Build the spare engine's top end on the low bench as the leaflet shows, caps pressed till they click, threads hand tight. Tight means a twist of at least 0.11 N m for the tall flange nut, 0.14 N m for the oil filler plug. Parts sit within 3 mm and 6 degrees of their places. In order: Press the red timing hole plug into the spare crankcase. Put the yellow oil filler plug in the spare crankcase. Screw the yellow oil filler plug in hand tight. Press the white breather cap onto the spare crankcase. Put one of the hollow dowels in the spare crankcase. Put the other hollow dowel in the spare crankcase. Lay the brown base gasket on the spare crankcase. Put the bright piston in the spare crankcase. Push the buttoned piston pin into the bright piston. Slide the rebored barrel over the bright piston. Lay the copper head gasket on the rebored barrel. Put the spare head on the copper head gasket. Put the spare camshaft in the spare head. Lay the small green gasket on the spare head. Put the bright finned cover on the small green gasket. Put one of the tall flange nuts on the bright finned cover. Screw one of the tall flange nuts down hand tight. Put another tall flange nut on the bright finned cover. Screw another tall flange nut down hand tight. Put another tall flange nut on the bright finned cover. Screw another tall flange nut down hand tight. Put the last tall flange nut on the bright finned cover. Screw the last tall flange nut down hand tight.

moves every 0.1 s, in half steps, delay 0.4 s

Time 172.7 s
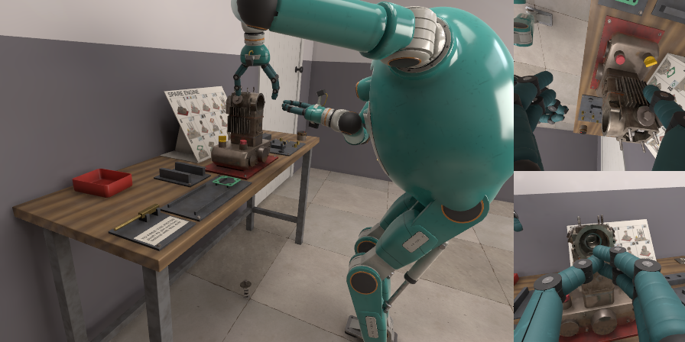C520 R527538524418487555555503583000t500496644i512501645m488504646e607566556 L500526502507597524404500526103t500561646i512440647m488440647e500476414

Rt500498500i500504501
hold
hold
Ri500504502
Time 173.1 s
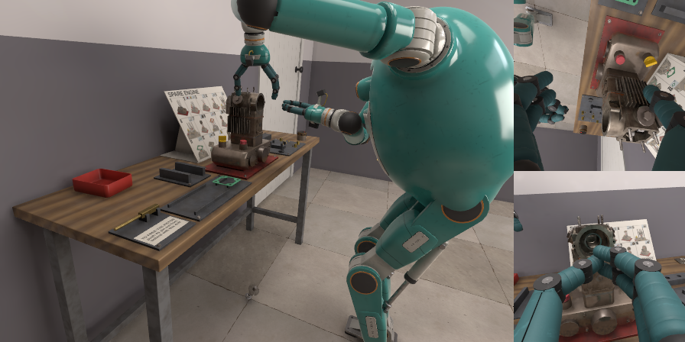C520 R527538524418487555555503583000t500496643i512501645m488504646e607566556 L500526502507597524404500526103t500561646i512440647m488440647e500476414

hold
Rt500498500
Ri500504501
hold
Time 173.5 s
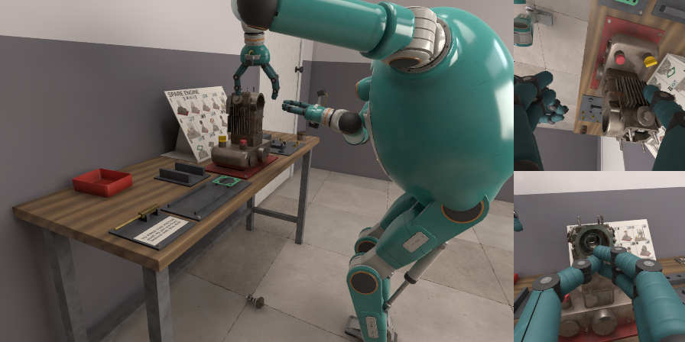C520 R527538524418487555555503583000t500496643i512502644m488504646e607566556 L500526502507597524404500526103t500561646i512440647m488440647e500476414

Rm500499500
Ri500499500
hold
Ri500498500
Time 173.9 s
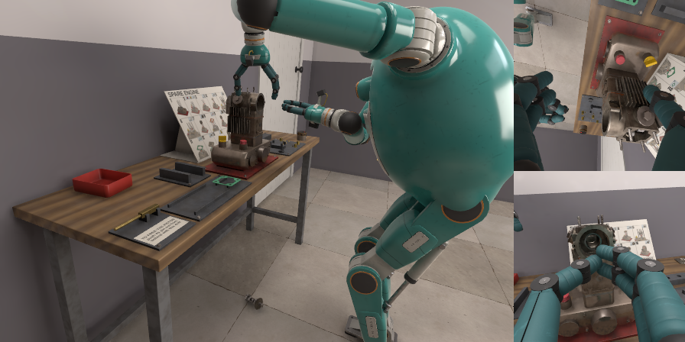C520 R527538524418487555555503583000t500494643i512505646m488503646e607566556 L500526502507597524404500526103t500561646i512440647m488440647e500476414

R515502510498492506500t500496502i500502501m500504501 L498504493498496499500
R546506529496476517500t500474506i500524505m500525505 L492514478496490499500
R571512549500462523500t500454506i500551504m500550504 L488520467493484499500
R580522560509454518500t500449501i500555500m500553501e638446645 L488522464491482498500
R582530564520450511500t500458496i500540496e661418638 L486522463493482497500
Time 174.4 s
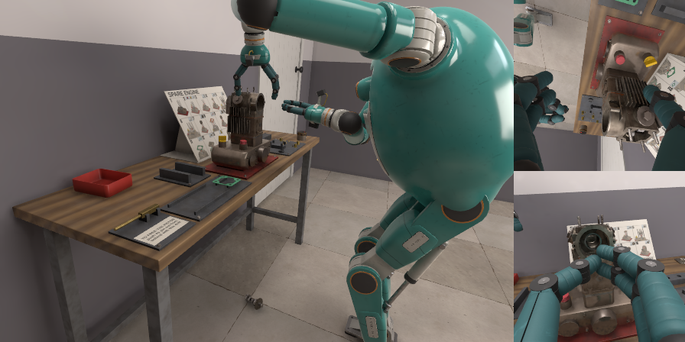C520 R527538524417487555555503584000t500494643i512505646m488503646e608566558 L500526502507597524404500526103t500561646i512440647m488440647e500477413

R577536557530448498500i500521495m500523495e652384627 L486524460491482498500
R569536551538446485500e623354612 L484526459491480498500
R564538549546444475500t500496499e603330596 L481528454491478498500
R560542546553440466500t500499500m500503499e578312576 L482532449490476500500
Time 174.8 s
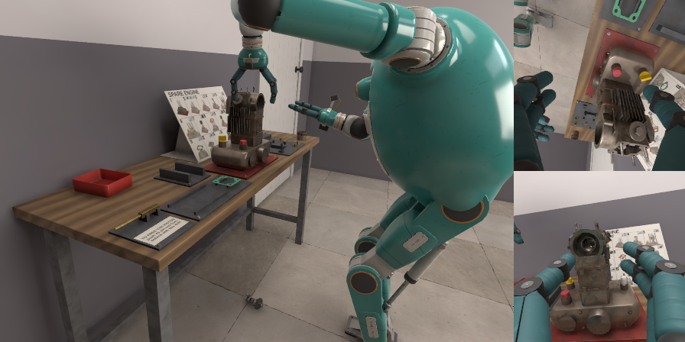C520 R539540532409476534533507594072t500454650i512545652m488542651e626560580 L498530496506598521401502517103t500561646i512440647m488440647e501477410

R559546542558438454500t500501500e542302557 L480532448490474500500
R557552538556442443500t500502500 L480534445488474498500
R555560537552450436500t500502500 L478534444488474498500
R557572538542462431500 L477532446489474501500
